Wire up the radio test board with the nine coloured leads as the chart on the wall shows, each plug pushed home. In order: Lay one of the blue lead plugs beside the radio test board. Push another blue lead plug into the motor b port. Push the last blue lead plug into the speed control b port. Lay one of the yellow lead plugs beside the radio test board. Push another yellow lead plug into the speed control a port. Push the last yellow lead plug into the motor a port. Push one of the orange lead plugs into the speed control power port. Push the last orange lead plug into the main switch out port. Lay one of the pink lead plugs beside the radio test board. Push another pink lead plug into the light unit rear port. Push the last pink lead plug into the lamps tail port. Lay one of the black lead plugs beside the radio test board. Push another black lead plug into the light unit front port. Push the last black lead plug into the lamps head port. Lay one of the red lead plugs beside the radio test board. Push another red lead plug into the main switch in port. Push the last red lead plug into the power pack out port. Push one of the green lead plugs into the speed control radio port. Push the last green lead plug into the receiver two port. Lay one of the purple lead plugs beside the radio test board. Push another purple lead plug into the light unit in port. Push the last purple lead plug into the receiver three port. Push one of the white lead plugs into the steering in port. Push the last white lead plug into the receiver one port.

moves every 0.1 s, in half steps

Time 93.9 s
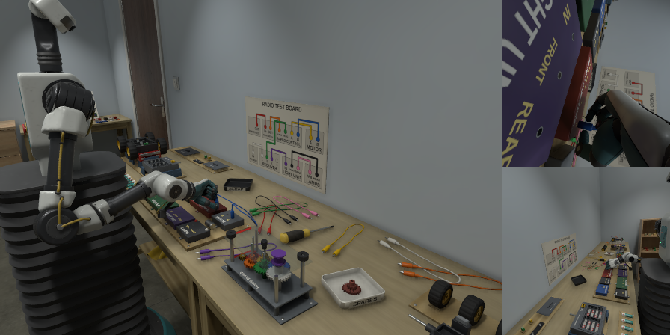C518 R468626520581557513488493599009t517529607i518563608m507544565r490542558l478541552e368604446

Rt500500499m500498507r500498507l500499503
Ri500500499m500500506r500499504l501499505
R501496502i500499500m500500504r500500502
Rm500500503r500500502l501499504
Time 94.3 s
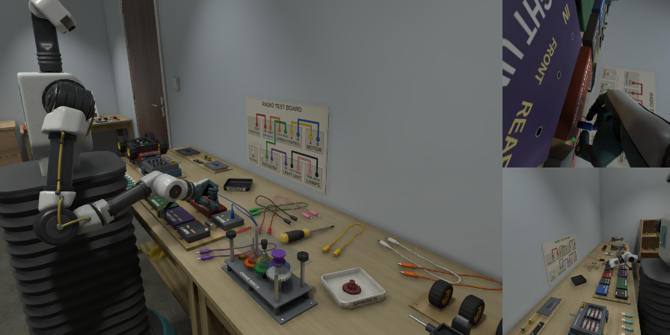C518 R468625520581557513488493599009t517530606i518564608m507543572r490541562l479539557e368604446

R501496502r500500502
Rr500500502
Rm499501502r500500502
hold
R492490502500498500500
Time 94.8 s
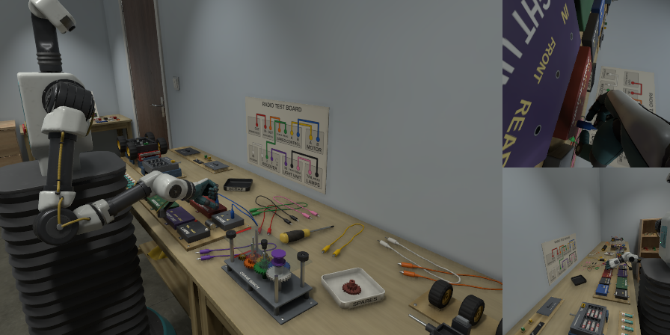C518 R468625520581557514488493599008t517530606i518564608m506543574r490540565l479539560e368604446

R476476500
R471462499498492501500
R481452502495482504500
R499448507493472508500m500500499
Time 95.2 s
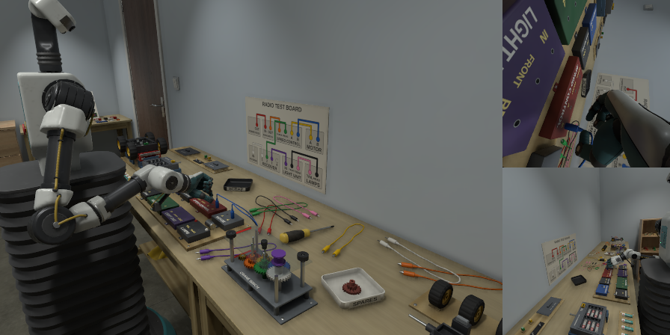C518 R463617520579558519480495598008t517530606i518564608m506544575r490540566l479539560e370600439

R511448510491466509500
R517450512491462509500
R519452516491458509500
R520454515493460508500
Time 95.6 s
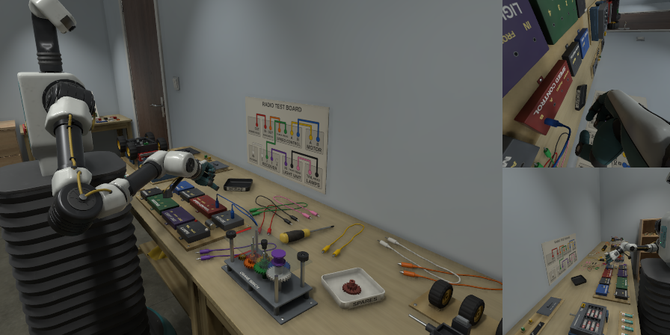C518 R466608523568564535455499589008t517530606i518564608m506544574r490540566l479539560e398581421

R519458513494464505500m500500501
R521462512495468504500
R523462511498470505500
R531454509499474507500
